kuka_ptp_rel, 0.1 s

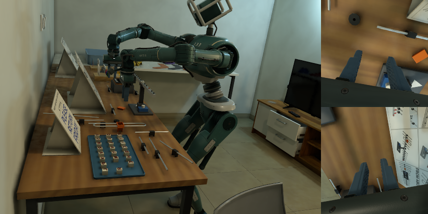R joints 105 29 -112 80 105 -79 -42, 539 -159 155, 0 -1 -100, 100 -1 0, 23. L joints 96 31 -104 86 97 -79 53, 515 148 113, 0 -1 -100, 0 -100 1, 45. Torso joints 353. Base. Camera 797 1496 509, -32 -90 -30, -95 30 11

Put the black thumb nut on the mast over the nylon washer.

R: PTP_REL {A1 -0.16, A2 0.00, A3 -0.07, A4 0.03, A5 -0.11, A6 0.18, A7 0.03}
L: PTP_REL {A1 -1.58, A2 -0.09, A3 -0.19, A4 -3.63, A5 -0.37, A6 0.92, A7 -3.38}
SET_torso({t1 1.8})
